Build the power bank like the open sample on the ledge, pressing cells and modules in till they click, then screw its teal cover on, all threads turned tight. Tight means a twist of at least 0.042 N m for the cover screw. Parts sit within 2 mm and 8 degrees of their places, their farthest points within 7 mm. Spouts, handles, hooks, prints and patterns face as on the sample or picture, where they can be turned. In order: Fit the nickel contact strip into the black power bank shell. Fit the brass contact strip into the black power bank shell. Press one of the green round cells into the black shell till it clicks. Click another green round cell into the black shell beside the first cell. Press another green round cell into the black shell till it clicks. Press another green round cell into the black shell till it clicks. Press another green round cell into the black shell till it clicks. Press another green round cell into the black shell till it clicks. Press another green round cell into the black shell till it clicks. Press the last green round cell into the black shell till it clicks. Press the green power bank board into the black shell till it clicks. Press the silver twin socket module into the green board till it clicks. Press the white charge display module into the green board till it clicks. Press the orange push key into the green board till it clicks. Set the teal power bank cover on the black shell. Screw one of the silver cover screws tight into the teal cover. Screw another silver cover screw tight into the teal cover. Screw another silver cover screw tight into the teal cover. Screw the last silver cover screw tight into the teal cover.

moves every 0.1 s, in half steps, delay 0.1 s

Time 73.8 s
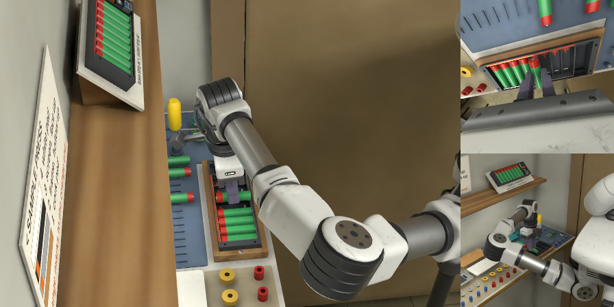C543 R499744486510599501489501599017e535688405

R500512500500498500510
R500504500500500500507
R500500500
hold
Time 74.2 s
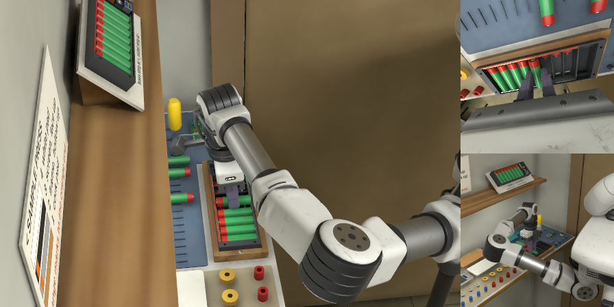C543 R500746486510599501488501599017e534689405

hold
hold
R500498500
R500490500503500504500
R500480502505500509500
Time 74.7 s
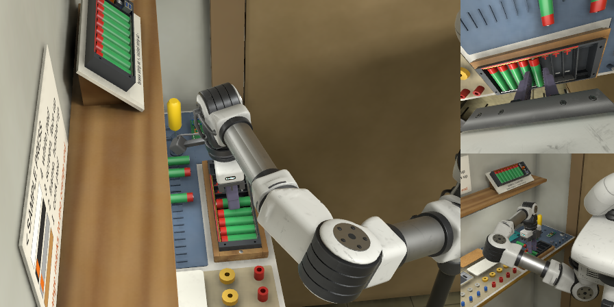C543 R500746486510600501488500599024e535689405

R499482508506500513500
R498492514506500513500
R498500516507498511500
R498504514
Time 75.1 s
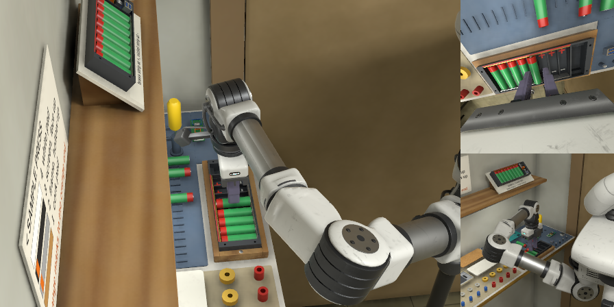C543 R499743488501600505489495599024e537687403

R499508510
R499512504
R500514500
R500514500
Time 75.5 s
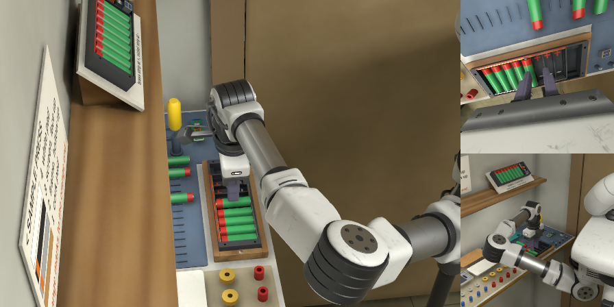C543 R499745490500600506488494599024e536688404

R500518500
R500522502
R500522502
R500522500
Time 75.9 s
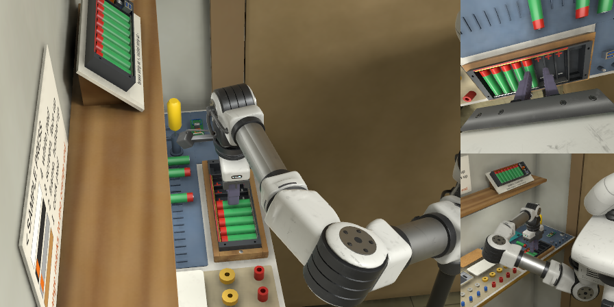C543 R499747489499600506488494599024e536689404

R500524500
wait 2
R500514502
R500506502502502500503
R494496501
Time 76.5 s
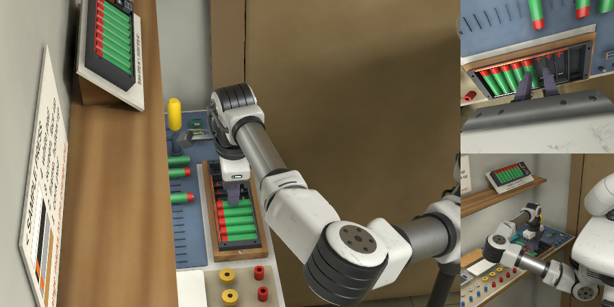C543 R499747489500600505488495599024e536688404

R484486502500500502500
R463482503498500504500
R447486505495500505500
R433494505495500507500
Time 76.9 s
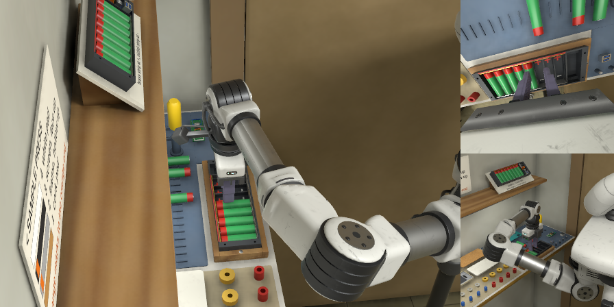C543 R494744490498600504488495599027e534687407

R427500507495500507500
R423508506493500509500
R427516507493500509500
R445516505
